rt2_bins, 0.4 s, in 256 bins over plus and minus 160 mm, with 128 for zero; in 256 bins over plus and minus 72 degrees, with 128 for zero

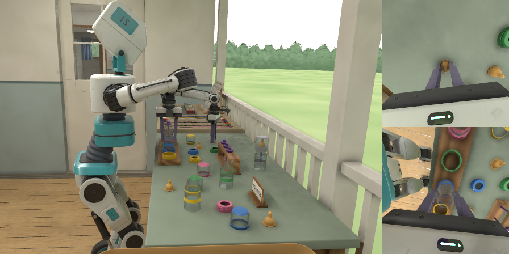R 311 -58 91, 0 0 -100, 99 -11 0, 55. L 631 150 15, 0 0 -100, -54 -84 0, 26. Base. Camera 24 -1574 493, 25 94 -21, 97 -25 2

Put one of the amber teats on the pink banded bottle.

0 128 128 125 128 128 128 112 128 128 128 128 128 128 209 128 128 128
